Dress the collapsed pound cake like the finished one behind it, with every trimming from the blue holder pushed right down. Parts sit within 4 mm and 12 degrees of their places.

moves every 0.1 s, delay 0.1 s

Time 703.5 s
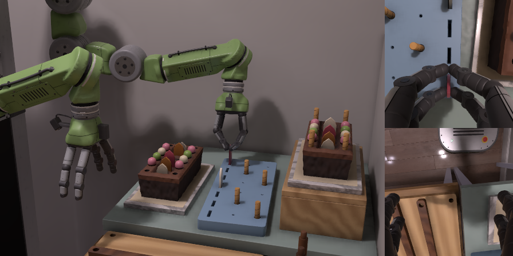C519 R443619508500600500536500593126t518426647i518574647m482574647r482426647e369574522 L527623581495597475402500521000t518506646i518493647m482491647r482509647e453571607

L478470485500475501500
L474472482500470501500e471499498
L471473480499466502500
L469476480499464502500
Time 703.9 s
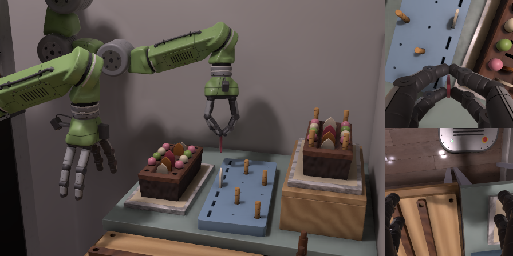C519 R443619508500600500536500593126t518426647i518574647m482574647r482426647e369574522 L519613576502597474401500490000t518506647i518494646m482491646r482509646e444569607

L468477480499463502500
L468483481499463501500t500498498i500504498
L468488484499464501500
L468496487499464501500
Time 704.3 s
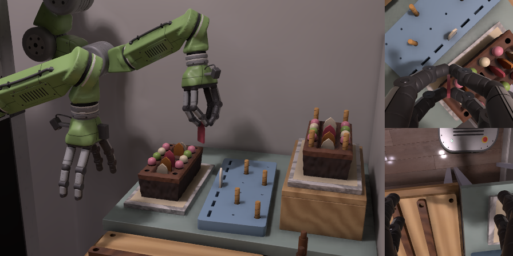C519 R443619508500600500536500593126t518426647i518574647m482574647r482426647e369574522 L507604568514596477419498442000t518506647i518493646m482491646r482509646e431570607

L470505492500465500500
L475515497501469500500
L481522500502473500500
L488523501502481500500
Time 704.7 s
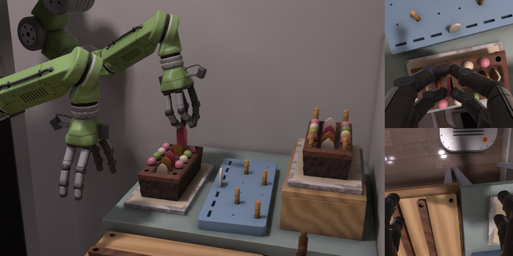C519 R443619508500600500536500593126t518426647i518574647m482574647r482426647e369574522 L496605564523596487455498411000t518507646i518494646m482491646r482509646e420574609

L494517501501491500500
L498510501
hold
hold
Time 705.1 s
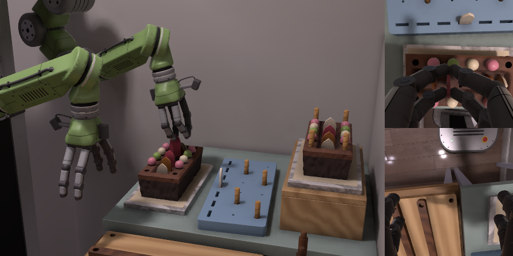C519 R443619508500600500536500593126t518426647i518574647m482574647r482426647e369574522 L493612565525597493472500404000t518507646i518494646m482491646r482509646e416575611

hold
hold
L500501500
L500502500
L500504500
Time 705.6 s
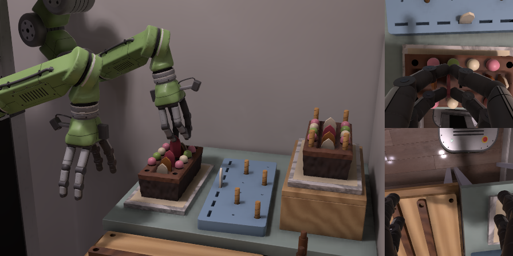C519 R443619508500600500536500593126t518426647i518574647m482574647r482426647e369574522 L493613565525597492471500404000t518507646i518494646m482491646r482509646e416576611

L500505500
L499507500
L499509500t500498499
L499510500
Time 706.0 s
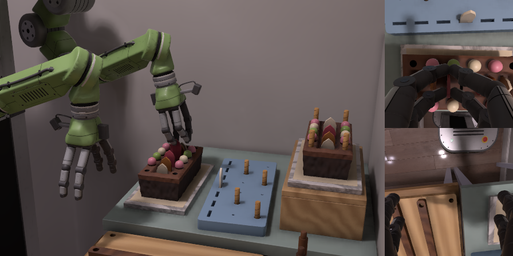C519 R443619508500600500536500593126t518426647i518574647m482574647r482426647e369574522 L493616565525597493471500404000t518507646i518494646m482491646r482509646e416576611

L499508500
L499505501
hold
Le505516497
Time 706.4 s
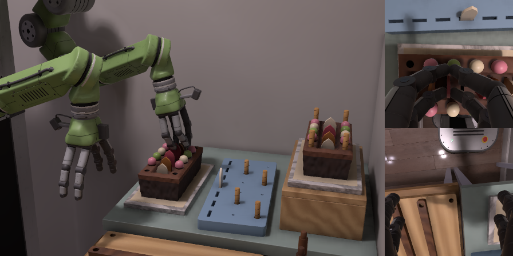C519 R443619508500600500536500593126t518426647i518574647m482574647r482426647e369574522 L493619565525597492471500404000t518507646i518494646m482491646r482509646e416578611

Le505515496
L500500500
hold
hold
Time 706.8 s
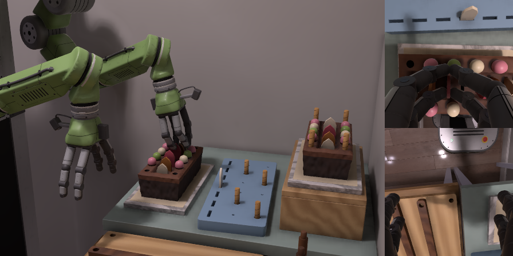C519 R443619508500600500536500593126t518426647i518574647m482574647r482426647e369574522 L493618565525597492471500404000t518507646i518494646m482491646r482509646e416580611

Lt500500499i500500499m500502499r500498499
Lt500505500i500495500m500498500r500502500
Lt500508501i500491501m500495501r500505501
Lm500495501r500505501
Lr500504500
Lm500498500
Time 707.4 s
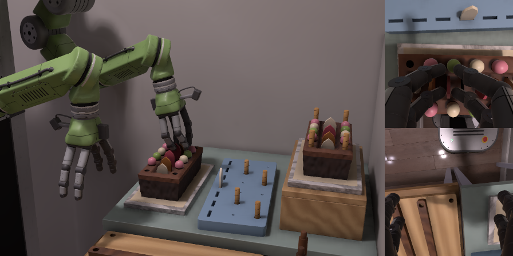C519 R443619508500600500536500593126t518426647i518574647m482574647r482426647e369574522 L493619565525597492471500404011t518514647i518487647m482488647r482512647e416580611

hold
L499496500t500499500i500501500
L499489500
L501483499
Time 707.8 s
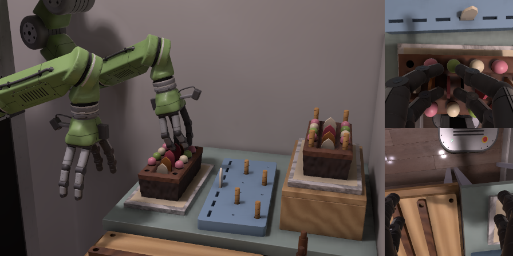C519 R443619508500600500536500593126t518426647i518574647m482574647r482426647e369574522 L493618565525597492471500404014t518515647i518485647m482486647r482514646e416580611

L509485488501500502500
L519492475501499505500
L527502462502498506500
L533509455502498507500
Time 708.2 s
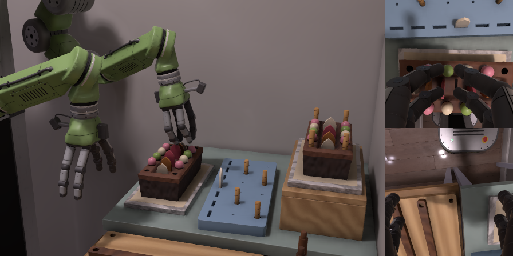C519 R442619508500600500536500593126t518426647i518574647m482574647r482426647e369574522 L498613558521598494472500404012t518514647i518486647m482486647r482514646e428575602

L536514451502498508500
L536516450501498508500
L535517451501498507500
L532516455501499506500
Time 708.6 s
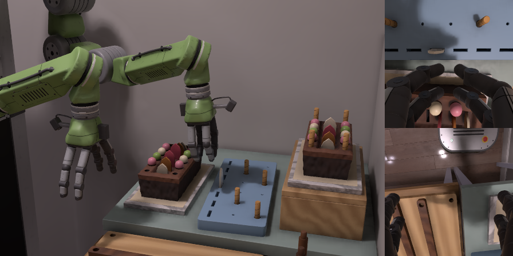C519 R443619508500600500536500593126t518426647i518574647m482574647r482426647e369574522 L510619540510599498475500403012t518514647i518486647m482486647r482514646e444569589

L527513462501499506500
L520510472500499505500
L511505485
L504502495
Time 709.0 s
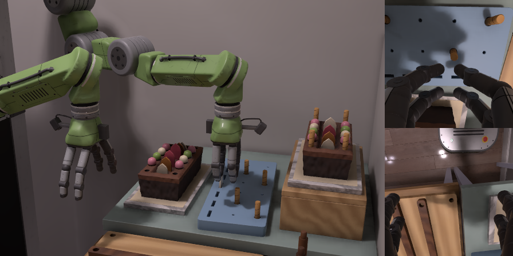C519 R443619507500600500536500593126t518426647i518574647m482574647r482426647e369574522 L522624525500600501477501403012t518514647i518486647m482486647r482514646e462560573

hold
hold
hold
hold
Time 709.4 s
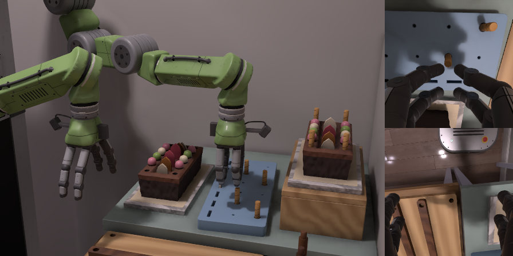C519 R443619508500600500536500593126t518426647i518574647m482574647r482426647e369574522 L523625523500600500477500403012t518514647i518486647m482486647r482515646e463559572

hold
L499500502
hold
Le502509499
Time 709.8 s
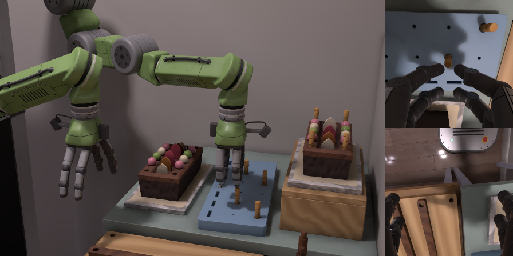C519 R443619507500600500536500593126t518426647i518574647m482574647r482426647e369574522 L523625523500600500477500403012t518514647i518486647m482486647r482515646e463560573

Le502508498
Le502506498
hold
hold
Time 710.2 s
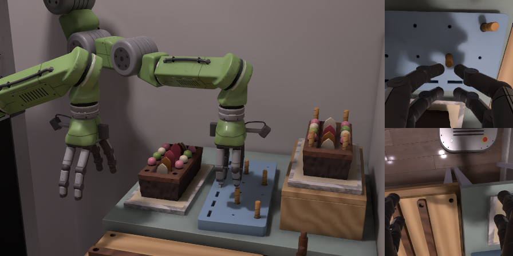C519 R443619508500600500536500593126t518426647i518574647m482574647r482426647e369574522 L523625523500600500477500403012t518514647i518486647m482486647r482515646e463561573

L500508501t500504500i500496500m500497500r500503500e502498499
L500516501
L500517501m500497500
L500511501
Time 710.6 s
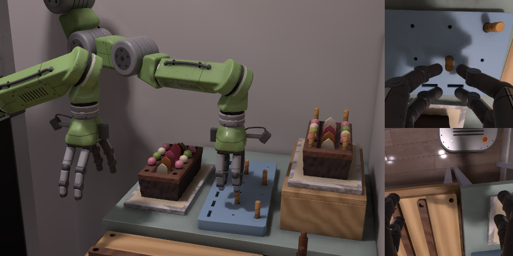C519 R443619508500600500536500593126t518426647i518574647m482574647r482426647e369574522 L523630523500600500477500403018t518517647i518483647m482483647r482517646e463561572

L500505501
L499501501
hold
hold
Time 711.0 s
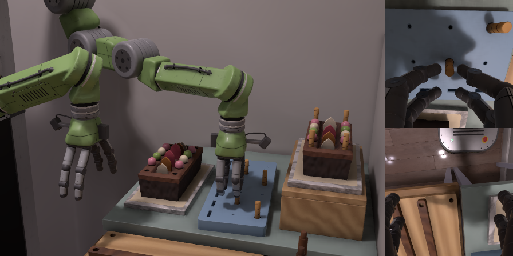C519 R443619508500600500536500593126t518426647i518574647m482574647r482426647e369574522 L523632523500600500477500403020t518518647i518482647m482482647r482517646e463562572

hold
hold
L499499500
L499498500
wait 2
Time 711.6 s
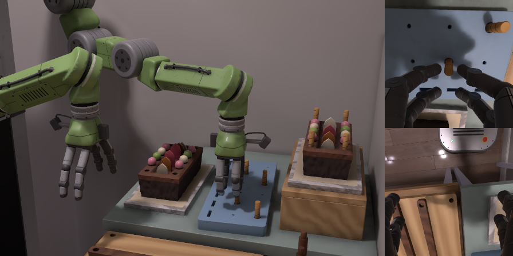C519 R443619507500600500536500593126t518426647i518574647m482574647r482426647e369574522 L523632523500600500477500403020t518518647i518482647m482482647r482517646e463562572

hold
Lt500495500i500506500m500505500r500495500
hold
Lt500495500i500506500m500505500
Lt500495500i500505500m500505500r500495500
Lt500496498i500506497m500505498r500496498
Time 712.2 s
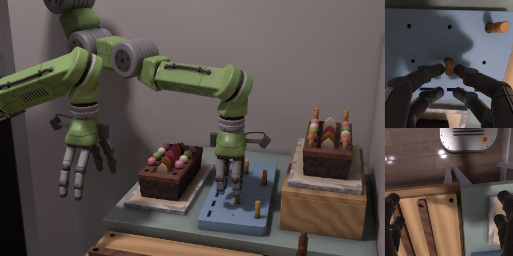C519 R443619508500600500536500593126t518426647i518574647m482574647r482426647e369574522 L523632523500600500477500403010t518513647i518487647m482487647r482513646e463562572

Lt500495497i500508496m500506497r500494497
L499493501500499500500i500508496m500505497
L500482501t500494498i500509497m500505498r500495499
L496473502500503500500
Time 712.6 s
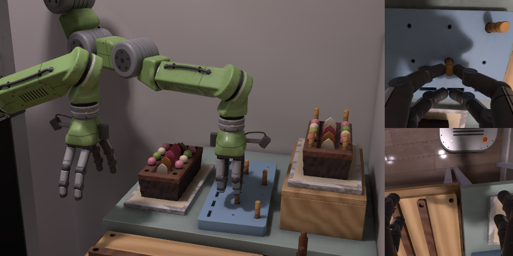C519 R443619507500600500536500593126t518426647i518574647m482574647r482426647e369574522 L523631523500600500477500403007t518512646i518489646m482493644r482508644e463562572

L488471505500510500500
L477474509500519500500t500494498m500504499
L467476513500528500500r500497499
L460478515500533500500i500509497
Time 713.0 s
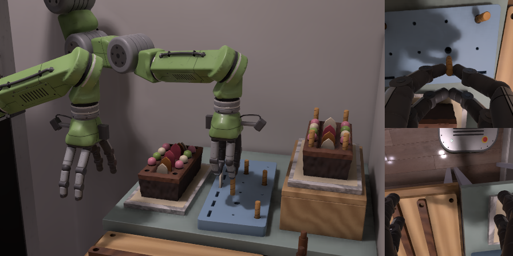C519 R443619507500600500536500593126t518426647i518574647m482574647r482426647e369574522 L519620525501600499465499407006t518511646i518489646m482493644r482507645e459560575

L456480516500536500500
L455483516500538501500e469509520
L455485516500538501500e470510520
L455489516500538501500
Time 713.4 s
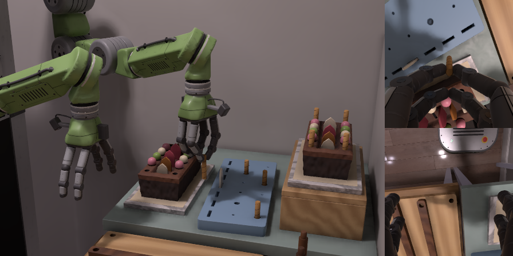C519 R443619508500600500536500593126t518426647i518574647m482574647r482426647e369574522 L502611531501600498424500435005t518511646i518490647m482494645r482507645e445563584

L456492516501538501500
L458496517501538501500
L461498518501538501500
L467501518502536501500
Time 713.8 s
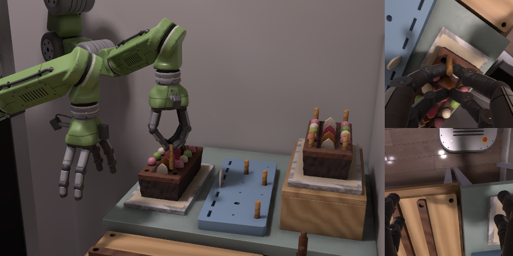C519 R443619508500600500536500593126t518426647i518574647m482574647r482426647e369574522 L484608537500600497402500482005t518511646i518490647m482494645r482507645e433566593

L474503518503532500500
L482505514502523500500
L491508507501511500500
L497508502
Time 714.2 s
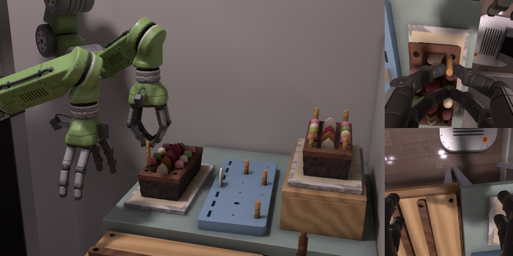C519 R443619508500600500536500593126t518426647i518574647m482574647r482426647e369574522 L474608544501600499403501526005t518511646i518490647m482494645r482507645e426571599

hold
hold
hold
L499501500
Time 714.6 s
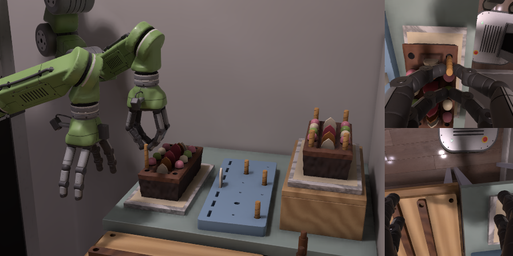C519 R443619508500600500536500593126t518426647i518574647m482574647r482426647e369574522 L473610544500600500404500528005t518511646i518490647m482494645r482507645e425572600

L499503500
L499505500
L499506501
L499511501
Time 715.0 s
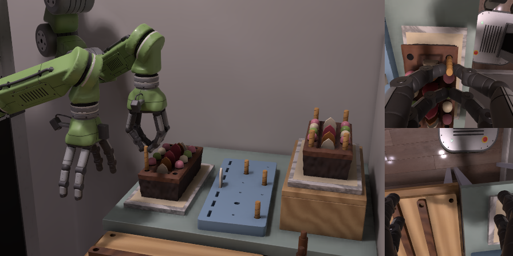C519 R443619508500600500536500593126t518426647i518574647m482574647r482426647e369574522 L473612544500600500404500528005t518511646i518490647m482494645r482507645e425573600

L499516501
L499516501
L500510500500501500500
L499505500
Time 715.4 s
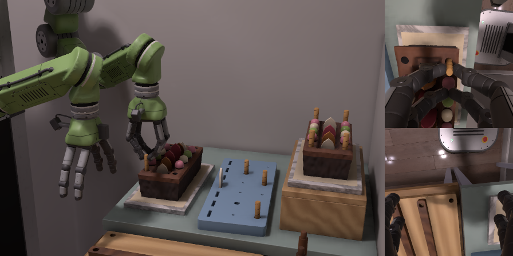C519 R443619508500600500536500593126t518426647i518574647m482574647r482426647e369574522 L473618544500600500404500528005t518511646i518490647m482494645r482507645e425576600

hold
L499501501
hold
Lt500496499i500506498m500503499
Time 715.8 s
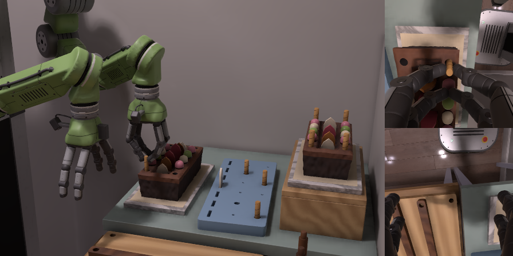C519 R443619508500600500536500593126t518426647i518574647m482574647r482426647e369574522 L473618544500600500404500529005t518511646i518490647m482494645r482507645e425577600

Lt500499500i500502500m500501500r500499500
Lt500501500i500499500m500499500r500501500
Lt500501500i500499500m500499500r500501500
Lt500502500i500498500m500498500r500502500
Lt500502500i500498500m500497500r500503500
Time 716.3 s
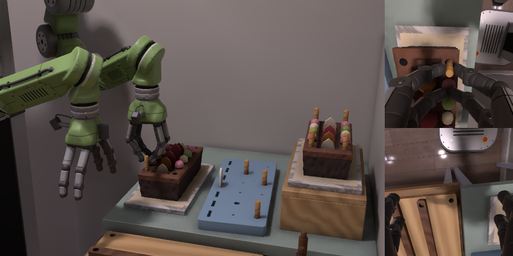C519 R443619508500600500536500593126t518426647i518574647m482574647r482426647e369574522 L473619544500600500404500529009t518513647i518488647m482492645r482508645e425577600

Lt500505499i500494499m500494500r500507500
Lt500504500m500493501r500507501
Li500496500m500493501r500506501
Lr500504501
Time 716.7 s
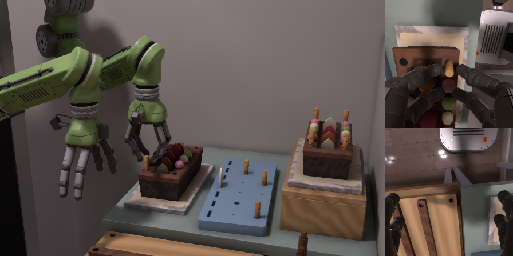C519 R443619508500600500536500593126t518426647i518574647m482574647r482426647e369574522 L473619544500600500404500529018t518517646i518483646m482486645r482514646e425577600

L499498501m500497501
L499490501
L502482502
L516483507
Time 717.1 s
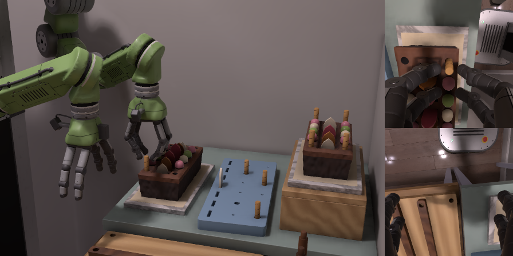C519 R443619508500600500536500593126t518426647i518574647m482574647r482426647e369574522 L473616544500600500404500529020t518518647i518482647m482483647r482517646e425576600

L534490515500499499500
L550498521
L558504524500499500500
L562509526500498500500
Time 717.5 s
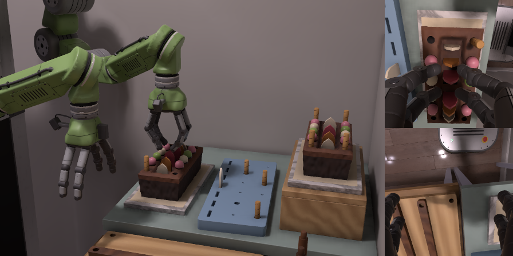C519 R443619508500600500536500593126t518426647i518574647m482574647r482426647e369574522 L492614552500600500404500528020t518518647i518482647m482483647r482517646e434574597

L563512526
L562514526500498499500
L561515525
L559515524500498498500
